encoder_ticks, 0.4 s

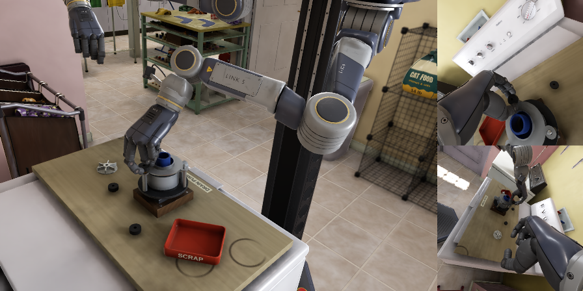R joints 68 93 -84 75 126 -84 -70, 480 -327 273, 0 0 -100, 22 98 0, 16, tips 17 25 107, 17 68 108, 6 43 74, -10 40 66, -22 39 60. L joints 13 64 -77 85 28 -85 69, 556 1 143, 0 -1 -100, -100 -6 0, 18, tips 15 -29 124, 23 -63 125, 7 -63 125, -10 -41 58, -21 -41 52. Torso joints 724. Base. Camera 913 550 567, -64 -59 -49, -71 70 7
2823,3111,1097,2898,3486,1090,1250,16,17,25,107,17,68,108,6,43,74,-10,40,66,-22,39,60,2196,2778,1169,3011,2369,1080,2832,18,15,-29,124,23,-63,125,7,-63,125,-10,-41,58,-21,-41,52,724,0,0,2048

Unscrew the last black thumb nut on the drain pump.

2822,3111,1097,2897,3486,1090,1250,16,17,25,107,17,68,108,6,43,75,-11,40,66,-21,39,60,1955,2808,1284,2742,2311,780,3273,4,16,-38,122,23,-59,124,6,-58,124,-11,-42,57,-21,-41,51,724,0,0,2048
